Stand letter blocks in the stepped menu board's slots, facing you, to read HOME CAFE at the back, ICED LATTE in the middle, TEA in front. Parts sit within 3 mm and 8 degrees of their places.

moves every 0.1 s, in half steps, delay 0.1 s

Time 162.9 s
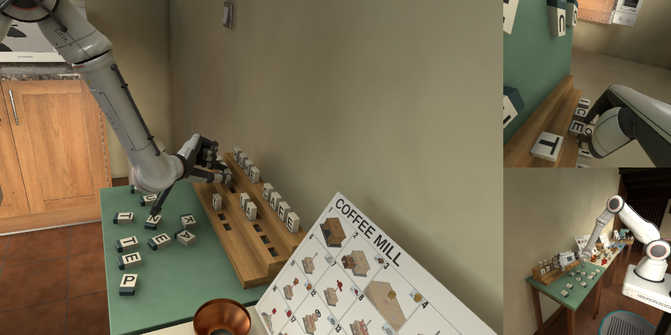C527 R492628492581540543458488590012t522543677i521591678m510562595r486559584l470558577e412510417

R500498496t500498500i500502500
R498496494t500497500i500503500
R494496492t500495500i500504500m500500501r500499501l500499501
R484494489m500500503r500498504l500499502
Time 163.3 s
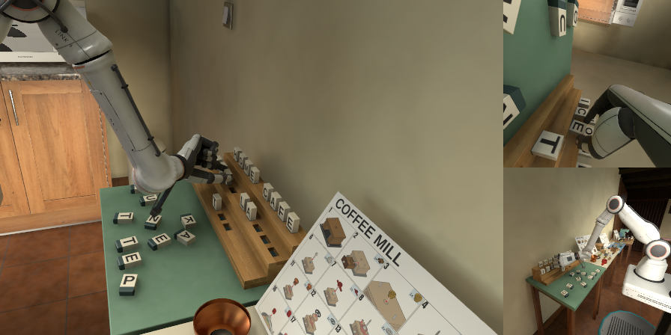C527 R493628492581540543458488590016t522541677i522593679m510562595r486559584l470558577e412510417

R474490487500500502500i500501500m499502505r500498507l500499502
R462486489496500510500t499500500m499502505r500499507l500500502
R452484494491500522500m499500503r500500503l500500502
R442484504485500537500m500500503r500500503l500500502
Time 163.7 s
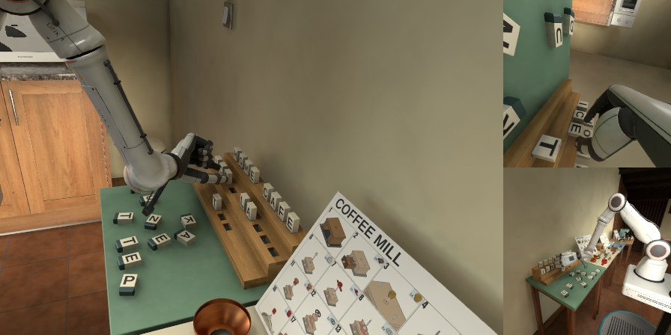C527 R487626490580542542459488590022t522537677i522596679m509564600r486557591l469557579e409506415

R436490510478500549500m500500503l501500502
R433494513476500553500m500500503l501500502
R435498516478500551500l501500502
R437500518480500549500m500499502l500500502
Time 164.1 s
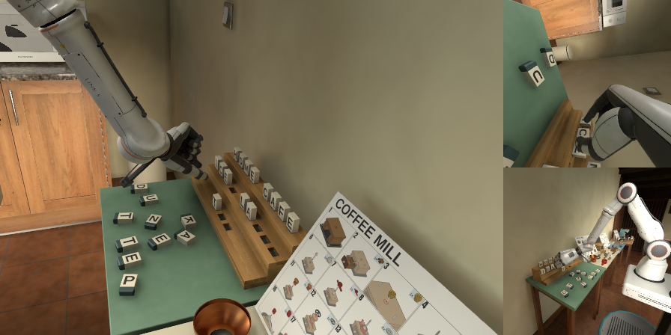C527 R473626491562571535463488592021t521537677i522596679m509563603r486557594l469557581e397496414

R439504520480500545500l500499502
R441508520480500545500
R439510520482498545500m500500501
R439512522482498547500l501500501
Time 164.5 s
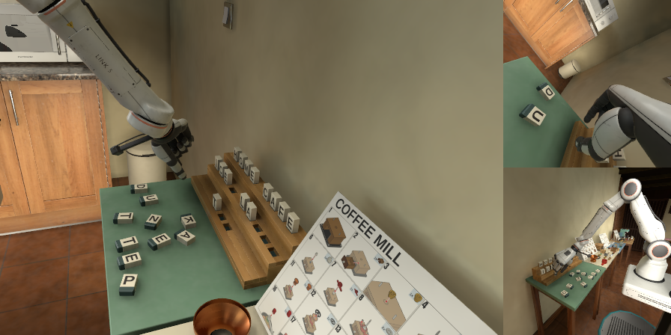C527 R458629495533592522467489594020t521537677i522596679m509562605r486557594l469556584e393495417

R441516522480500551500
R445522522478500555500
R451524522476500557500
R463522517478500555500
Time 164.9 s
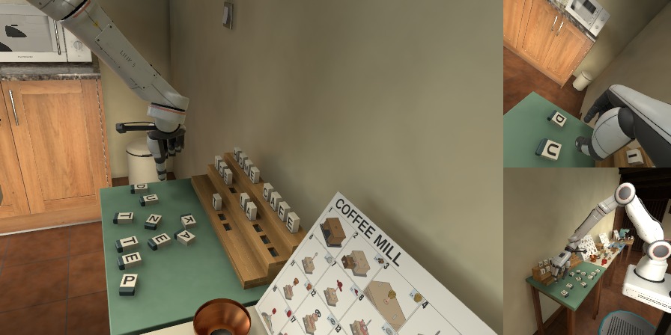C527 R444633499496600508470491595020t521537677i522596679m509562605r486557594l470556585e399501423

R475520513480500549500
R490516506484500539500
R496512502489500530500
R500506498495502516500
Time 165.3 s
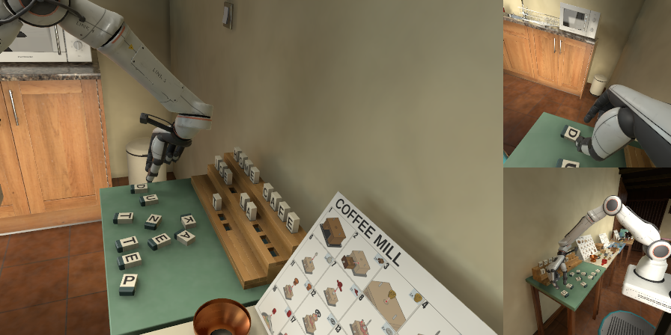C527 R436637502462592492472496596020t521537677i522596679m509562605r486557594l470556585e409515432

R500500498500502506500
hold
hold
R492516498
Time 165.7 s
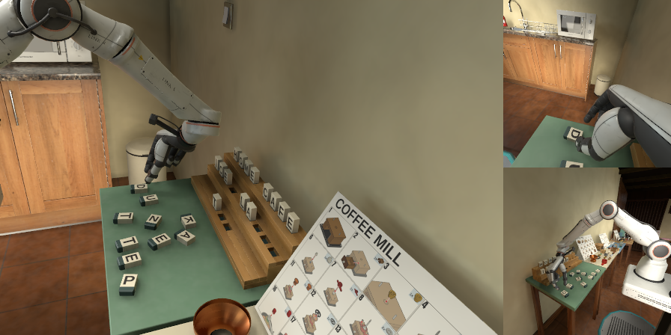C527 R436638502455589490473497596020t521537677i522596679m509562605r486557594l470556585e412520433

R486532497
R488538498
R496532498
R498524496
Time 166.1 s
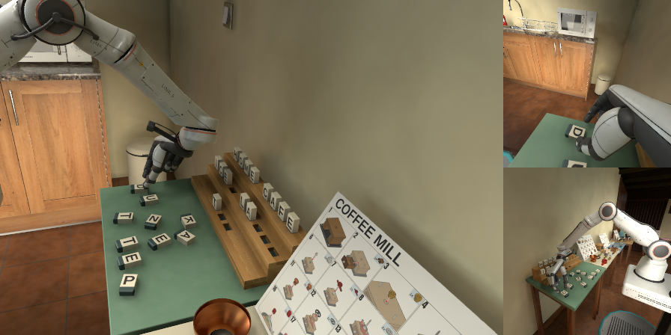C527 R434644502455589490473497596020t521537677i522596679m509562605r486557594l470556585e413522434

R498518496
hold
hold
hold
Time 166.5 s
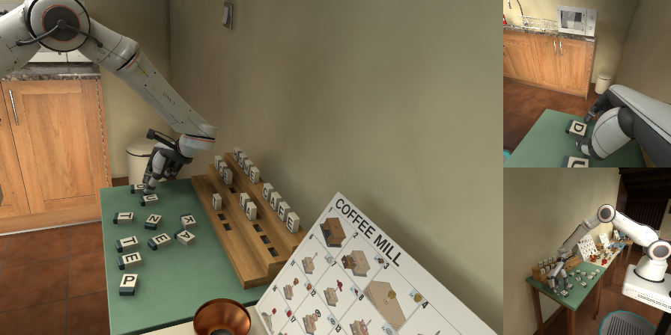C527 R434648501455589491473496596020t521537677i522596679m509562605r486557594l470556585e414524435

R500498498t500504500i500495500
Rt500506500i500493500
Ri500493500
Rt500505500i500493500
Rt500502499i500496499
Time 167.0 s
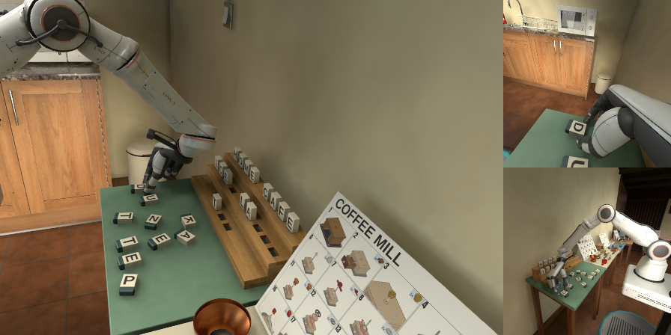C527 R434648501455589491473496596013t522542677i522591679m509562605r486557594l470556585e414524435

Rt500506498i501493498m500500498r500500498l500500498
Rt500510497i501490496m500499495r500500496l500500496
Ri501491497r500500496l501500496
R500496498t500506499i500495499m500500495r500500496l501501496
